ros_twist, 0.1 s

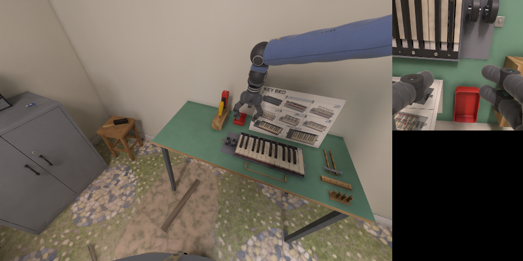R 853 -150 169, 9 -2 -100, 22 98 0, 63, tips 0 -44 177, 15 42 178, -15 42 178. Base. Camera 132 4 703, 71 14 -69, 19 -98 -1

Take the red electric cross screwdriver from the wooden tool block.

twist: {linear: {x: 0.112, y: 0.154, z: 0.123}, angular: {x: -0.04, y: -0.14, z: -0.01}}
gripper: {position: 0.063}
thumb: {thumb_x: 0.000, thumb_y: 0.000, thumb_z: 0.000}
index: {index_x: 0.000, index_y: 0.000, index_z: 0.000}
middle: {middle_x: 0.000, middle_y: 0.000, middle_z: 0.000}
cmd_vel: {linear: {x: 0.000, y: 0.000}, angular: {z: 0.00}}
